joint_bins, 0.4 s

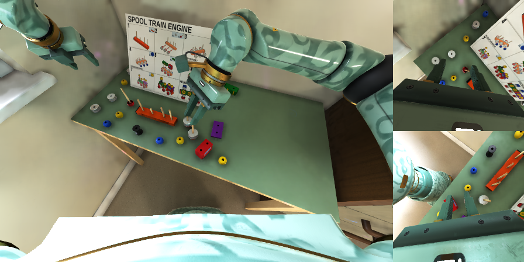R joints 97 26 -80 108 -101 90 -67, 423 11 178, -25 43 -87, 87 50 0, 27. L joints 114 62 -93 101 -136 93 29, 618 374 222, 48 13 -87, 27 -96 0, 58. Torso joints 211. Base. Camera 191 -1 488, 51 -1 -86, -1 -100 0

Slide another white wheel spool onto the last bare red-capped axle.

128 128 128 128 128 128 128 62 94 118 121 96 130 77 140 134 128 128 128 128
